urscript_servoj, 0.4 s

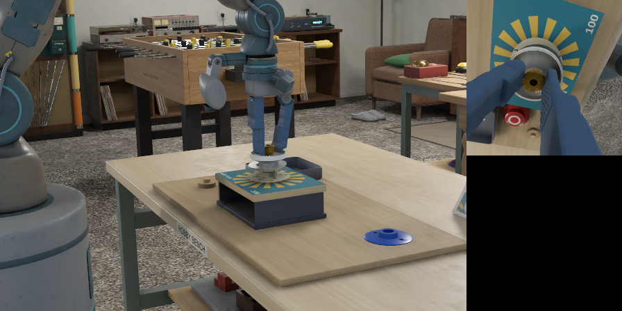R joints 2 23 112 0 45 -90, 518 -12 144, -1 1 -100, -100 3 1, 24. Torso joints 145. Camera -70 -1352 460, 36 91 -22, 93 -37 -4
servoj([0.0284, 0.3989, 1.9554, 0.0076, 0.7909, -1.5769])
rq_move(186)
set_torso([0.145])

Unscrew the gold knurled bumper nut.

servoj([0.0437, 0.4134, 1.9313, -0.0024, 0.8064, -2.5220])
rq_move(255)
